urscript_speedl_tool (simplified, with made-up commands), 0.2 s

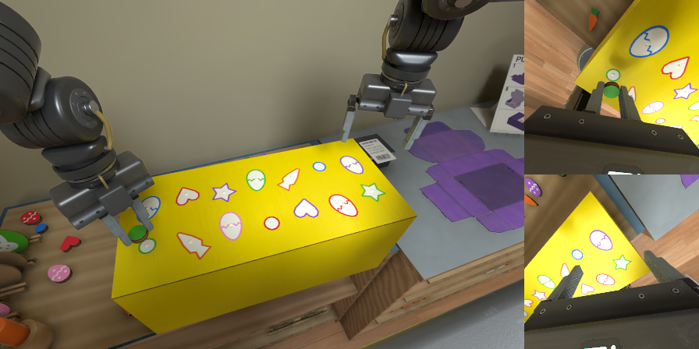R 227 324 403, 0 100 0, 98 0 -19, 110. L -206 367 220, 13 98 -12, 69 0 72, 27. Base. Head -18 47. Camera 674, 0 73 68, 100 0 0

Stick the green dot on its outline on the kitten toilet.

right: speedl(in_tool([0.000, 0.000, 0.000, 0.00, 0.00, 0.00]), a=5)
right: rq_move(0)
left: speedl(in_tool([0.000, 0.000, 0.000, 0.00, 0.00, 0.00]), a=5)
left: rq_move(201)
set_base([0.000, 0.000, 0.00])
set_head([0.00, 0.00])
